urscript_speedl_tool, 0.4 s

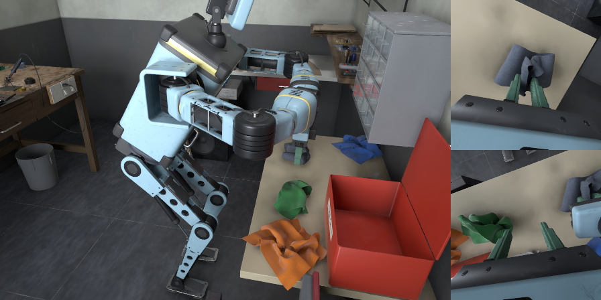R 250 559 967, 3 100 10, 30 -10 95, 60. L 290 621 1136, 9 93 37, 20 -38 90, 21. Base. Camera 672, 0 49 87, 100 0 0

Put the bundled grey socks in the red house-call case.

speedl(in_tool([0.000, 0.000, 0.000, 0.00, 0.00, 0.00]), a=5) # right
rq_move(116) # right
speedl(in_tool([0.001, -0.041, -0.024, 0.38, -0.01, -0.01]), a=5) # left
rq_move(175) # left
set_base([0.000, 0.000, 0.000])
